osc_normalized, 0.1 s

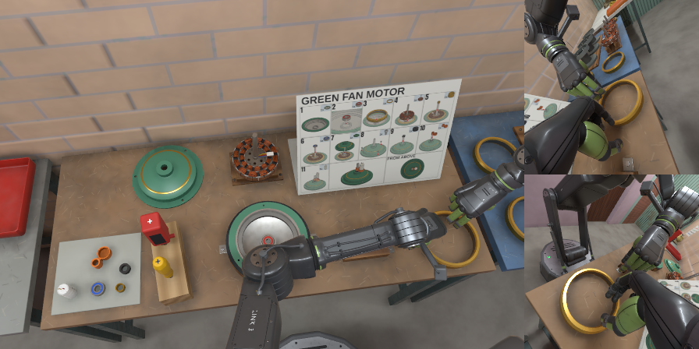R 428 -384 857, -1 -1 -100, -34 94 0, 27, tips 15 26 124, 24 68 125, 6 68 125, -10 40 66, -21 39 59. L 382 -254 855, 1 0 -100, -33 94 0, 15, tips 15 -26 125, 15 -68 126, 6 -44 74, -9 -40 66, -21 -39 60. Base. Camera 139 171 1799, 45 -6 -89, -13 -99 0

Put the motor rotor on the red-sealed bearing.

[-0.024, -0.075, 0.001, 0.000, 0.000, 0.000, 0.43, 0.000, 0.000, 0.000, 0.000, 0.000, 0.000, 0.000, 0.000, 0.000, 0.000, 0.000, 0.000, 0.000, 0.000, 0.000, -0.028, -0.077, -0.005, 0.000, 0.000, 0.000, 0.67, 0.000, 0.000, 0.000, 0.000, 0.000, 0.000, 0.000, 0.000, 0.000, 0.000, 0.000, 0.000, 0.000, 0.000, 0.000, 0.000, 0.000, 0.000]
